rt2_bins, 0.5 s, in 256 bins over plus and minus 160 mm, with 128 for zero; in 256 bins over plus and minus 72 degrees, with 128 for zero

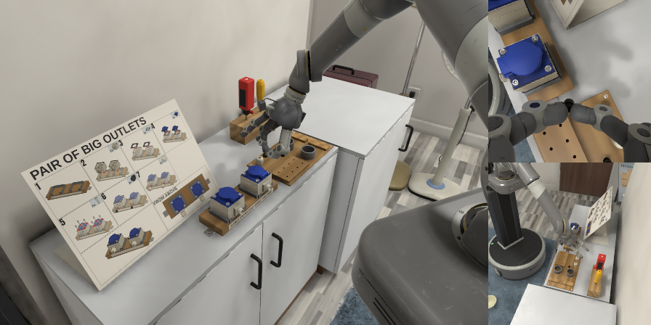R 698 45 94, -2 44 -90, 100 3 0, 2, tips 0 -14 158, 30 108 170, 0 11 161, -30 106 171. Base. Camera -88 411 674, 76 -29 -58, -36 -93 -1

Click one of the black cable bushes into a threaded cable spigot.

0 97 155 143 173 130 165 255 128 128 128 128 127 129 128 128 128 128 128 128 128 128 128
